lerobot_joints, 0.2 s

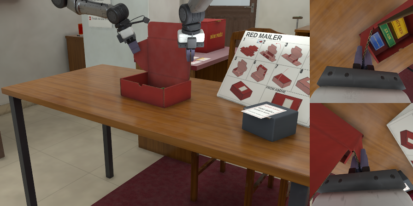R joints 41 47 -101 105 31 -44 23, 326 -197 983, 15 22 -96, 85 -53 1, 2. L joints -1 32 -64 111 -5 -63 42, 246 88 983, 37 -19 -91, -49 -87 -2, 2. Torso joints 692. Base. Camera -450 -1162 1208, 51 80 -32, 84 -54 -1
{"right_j1.pos": 40.8, "right_j2.pos": 47.5, "right_j3.pos": -100.7, "right_j4.pos": 105.0, "right_j5.pos": 31.1, "right_j6.pos": -44.5, "right_j7.pos": 22.5, "right_grip.pos": 3, "left_j1.pos": -1.0, "left_j2.pos": 32.0, "left_j3.pos": -64.4, "left_j4.pos": 111.3, "left_j5.pos": -4.7, "left_j6.pos": -63.0, "left_j7.pos": 42.1, "left_grip.pos": 3, "t1.pos": 692.0, "forward.pos": 0.0, "left.pos": 0.0, "turn_left.pos": 0.0}

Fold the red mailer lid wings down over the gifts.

{"right_j1.pos": 36.0, "right_j2.pos": 47.5, "right_j3.pos": -96.0, "right_j4.pos": 106.5, "right_j5.pos": 25.7, "right_j6.pos": -48.1, "right_j7.pos": 33.5, "right_grip.pos": 1, "left_j1.pos": -4.9, "left_j2.pos": 28.0, "left_j3.pos": -61.4, "left_j4.pos": 110.5, "left_j5.pos": -11.0, "left_j6.pos": -66.6, "left_j7.pos": 49.2, "left_grip.pos": 0, "t1.pos": 692.1, "forward.pos": 0.0, "left.pos": 0.0, "turn_left.pos": 0.0}
